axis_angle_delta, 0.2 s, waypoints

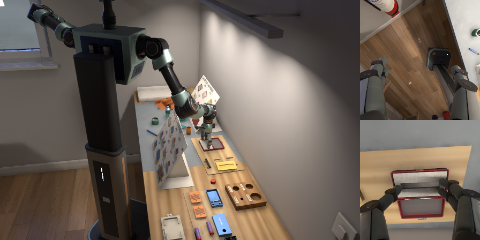R 322 -445 36, 1 1 -100, 83 56 1, 76, tips 0 -47 145, 12 46 147, -12 46 147. L 363 379 373, 0 0 -100, 0 -100 0, 126, tips 0 75 145, 12 -74 147, -12 -74 147. Base. Camera -1196 -839 1061, 82 31 -49, 36 -93 1

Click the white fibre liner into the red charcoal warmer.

right position: 0.0 -0.1 0.8; rotation: -0.25 0.97 0.07 0.6; gripper: 7.6; thumb: 0.0 0.1 0.1; index: 0.0 0.2 0.1; middle: 0.0 0.2 0.1
left position: 0.3 -0.3 0.1; rotation: 0.92 0.38 0.12 0.1
base: 0.0 0.0 0.0
